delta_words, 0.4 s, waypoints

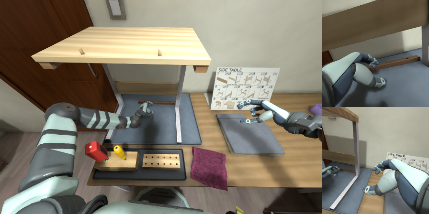R 309 319 255, -68 68 28, 20 -19 96, 50, tips 13 8 105, 20 71 105, 5 70 105, -9 34 56. L -62 565 498, 56 69 46, 26 39 -88, 42, tips 12 -12 105, 20 -66 106, 5 -66 105, -8 -34 55. Base. Head 6 48. Camera 620, 0 74 67, 100 0 0

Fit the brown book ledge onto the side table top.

R right 0 open 1t500501500i500500500m500500500r500500500 L left 6 down 28 away 94 tipnear 7 cw 6 tipleft 2 open 1m501500500r500500500 B500500500
